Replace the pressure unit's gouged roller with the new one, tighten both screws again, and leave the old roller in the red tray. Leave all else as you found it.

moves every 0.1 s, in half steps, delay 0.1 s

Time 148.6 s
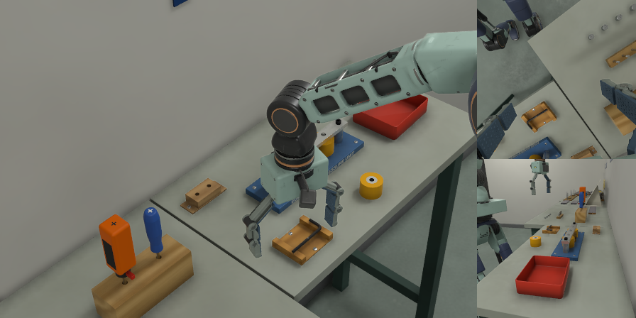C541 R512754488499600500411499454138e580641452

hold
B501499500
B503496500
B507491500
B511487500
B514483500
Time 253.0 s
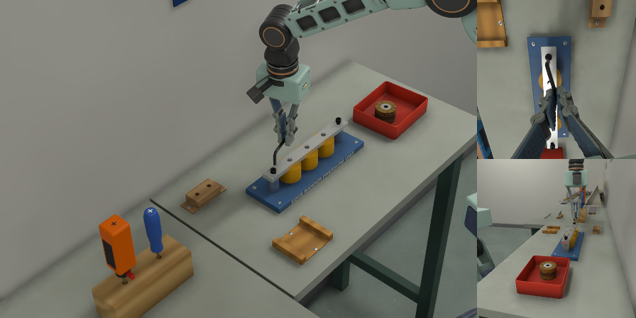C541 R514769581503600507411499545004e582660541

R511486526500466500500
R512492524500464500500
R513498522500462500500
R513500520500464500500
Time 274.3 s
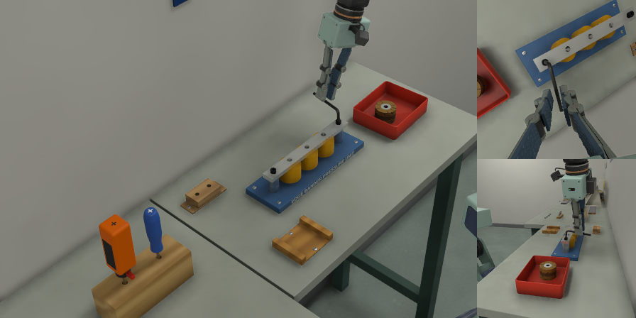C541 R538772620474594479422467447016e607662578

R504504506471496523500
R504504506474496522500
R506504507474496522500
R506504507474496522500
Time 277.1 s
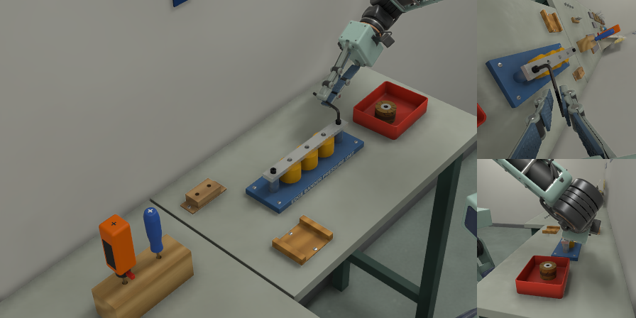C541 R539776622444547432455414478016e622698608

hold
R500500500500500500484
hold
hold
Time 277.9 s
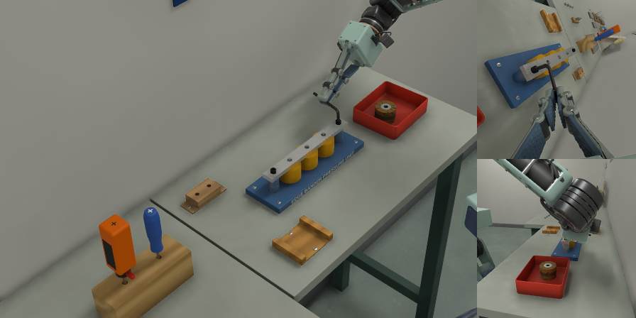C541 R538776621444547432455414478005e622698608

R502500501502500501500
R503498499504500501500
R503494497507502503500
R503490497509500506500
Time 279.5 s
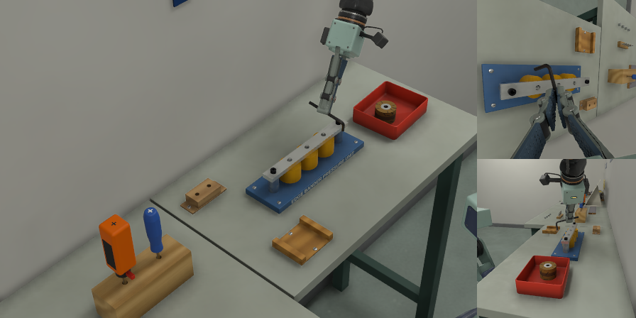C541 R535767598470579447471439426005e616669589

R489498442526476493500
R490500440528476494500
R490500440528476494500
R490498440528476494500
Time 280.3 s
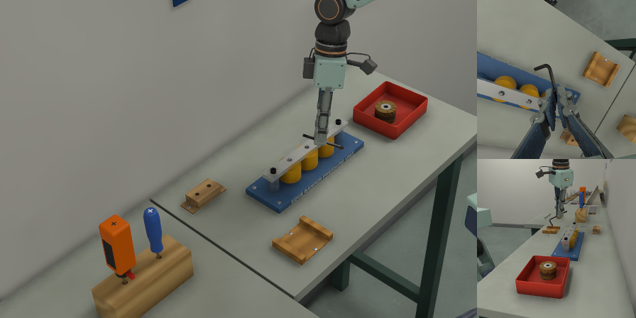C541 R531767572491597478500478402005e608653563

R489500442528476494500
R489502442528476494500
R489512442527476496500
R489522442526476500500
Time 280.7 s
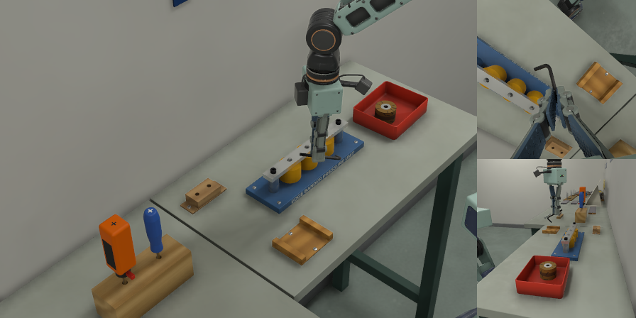C541 R528767559497600499518499402005e603649551

R489528442528476500500
R490532440528476500500
R488534439528474500500
R487534441525474501500
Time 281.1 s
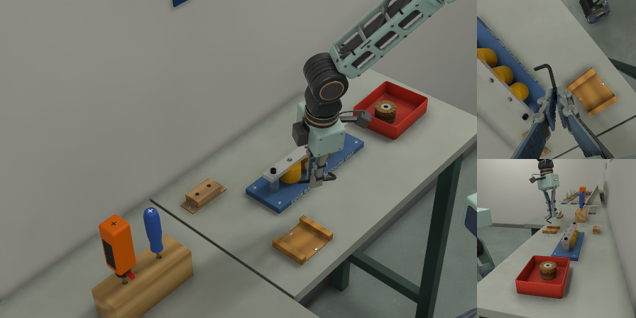C541 R526774546495598519536519409005e598649540

R487534441525474501500
R488534439527474502500
R489532442528476500500
R489534446525476501500
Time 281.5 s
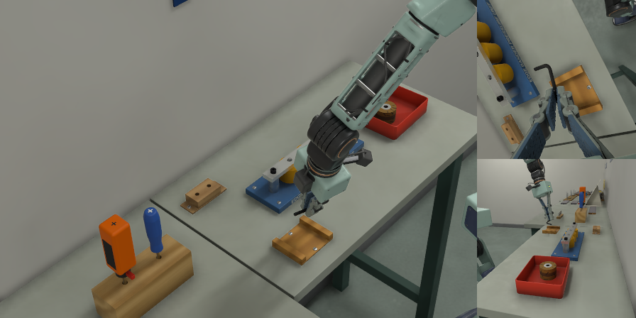C541 R524782533489592537552537423005e590653529

R491536458521478502500
R494538472519482501500
R497530486513490501500
R500520496506494500500
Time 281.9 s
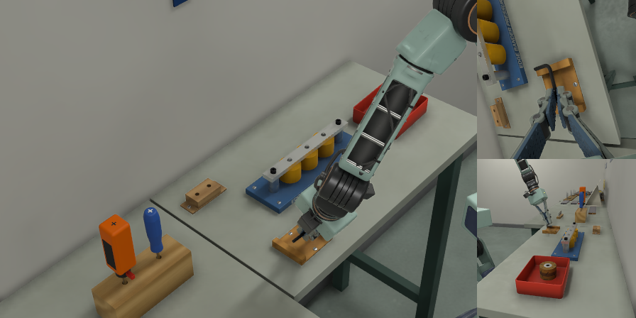C541 R522790525482585549562548438005e582659517

hold
R502502501
hold
hold
R500504500
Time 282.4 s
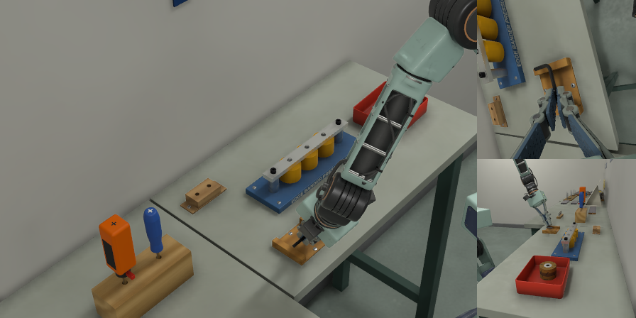C541 R522791525481585550563549440005e580661515

R498508499
R498512499
R498514499501500498500
R500512500
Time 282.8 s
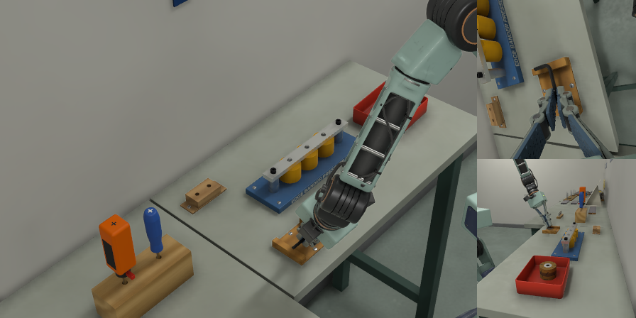C541 R522793525482585550563549440005e578662514

R500510500
hold
R500502500500500500510
R500502500500500500508
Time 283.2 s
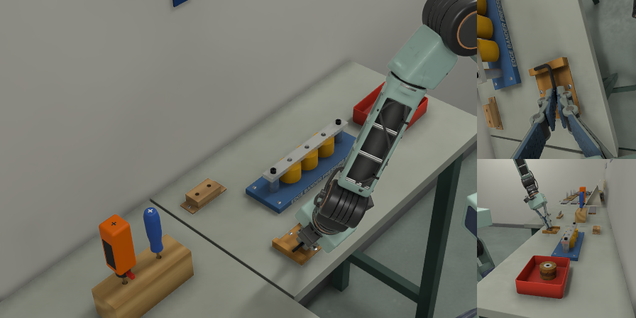C541 R522795525482584551564549441005e577663514

hold
hold
hold
hold
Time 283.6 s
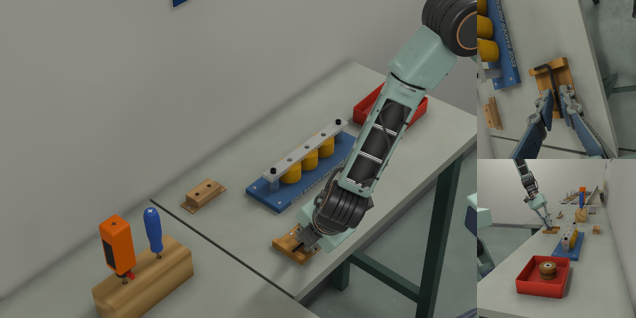C541 R522795525482584551564549441014e577663514

R500494496
R501484492
R504464489
R507444488
R504422489
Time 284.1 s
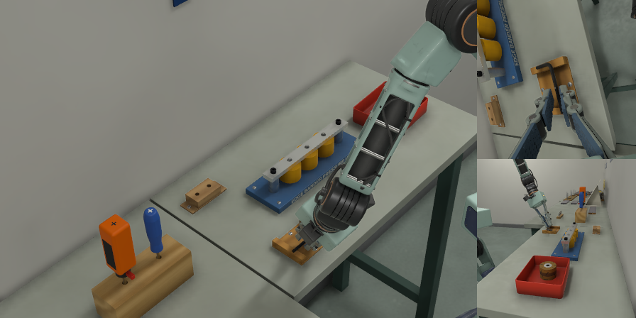C541 R522791523482584551564549441014e580661514

R502412494500500500506
R501408496
R501412498500500500540
R500434500500500500540
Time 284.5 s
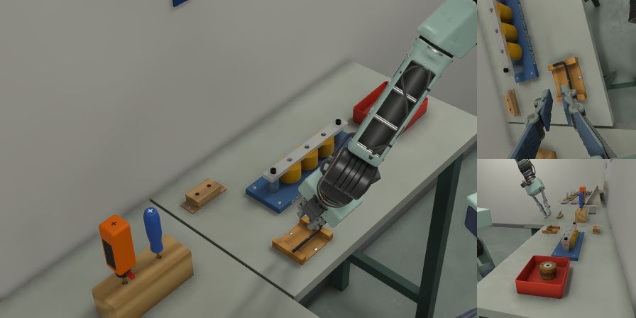C541 R523772522481584550564549441020e591652517

R499460502501502498540
R500482500501502498532
hold
hold
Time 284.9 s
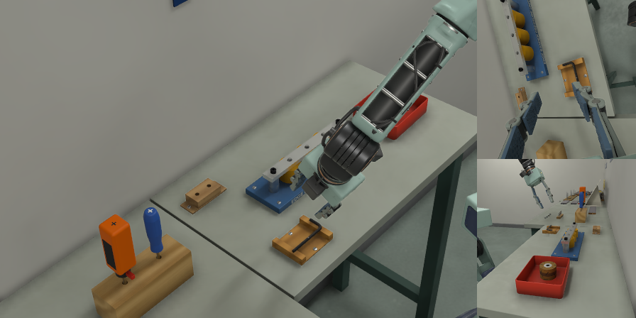C541 R523762521482585550564549440065e597649519

hold
hold
hold
hold
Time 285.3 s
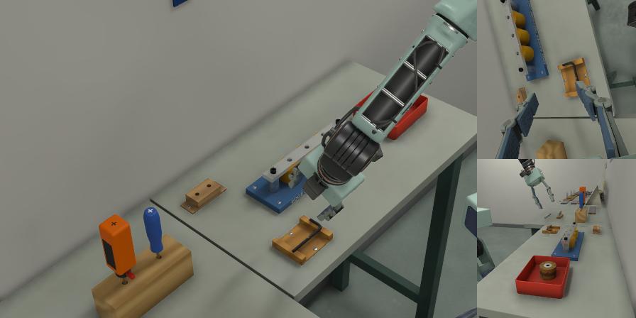C541 R523762521482585550564549440070e596649519

hold
hold
hold
hold
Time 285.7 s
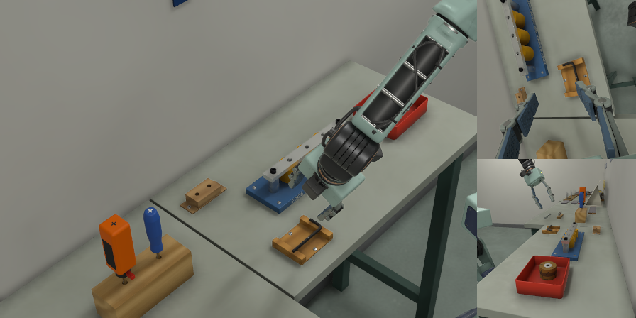C541 R523762521482585550564549440070e596649519

done
